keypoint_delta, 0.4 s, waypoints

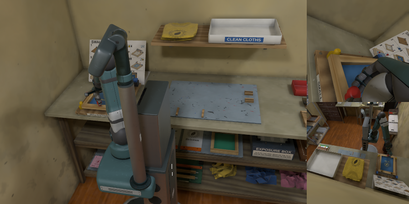R -395 920 1363, 0 100 5, -41 -5 91, 21, tips 16 27 124, 21 64 125, 4 63 125. Base. Camera 1004, -4 57 82, 100 7 0

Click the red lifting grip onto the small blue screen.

R499512500493498517509500481t505539482i499474489m501485493 B500500500
